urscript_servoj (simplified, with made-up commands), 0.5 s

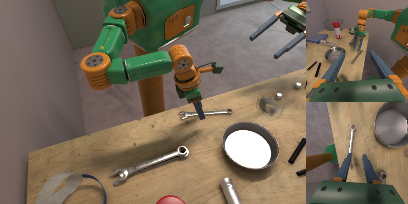R joints 90 56 -88 120 -93 75 9, 364 -128 59, 18 23 -96, 81 -58 1, 35. L joints 73 46 -52 66 -42 92 -65, 398 93 209, -13 -93 -34, -99 10 12, 80. Torso joints 825. Camera 640 -484 649, -53 35 -77, 63 77 -8
right: servoj([1.5678, 0.9769, -1.5395, 2.0873, -1.6213, 1.3078, 0.1631])
right: rq_move(144)
left: servoj([1.2705, 0.8076, -0.9138, 1.1559, -0.7375, 1.6028, -1.1385])
left: rq_move(0)
set_torso([0.825])

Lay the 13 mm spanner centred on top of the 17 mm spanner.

right: servoj([1.4966, 0.8150, -1.6040, 2.0886, -1.7874, 1.2411, 0.4058])
left: servoj([1.2718, 0.8088, -0.9128, 1.1572, -0.7360, 1.6036, -1.1362])
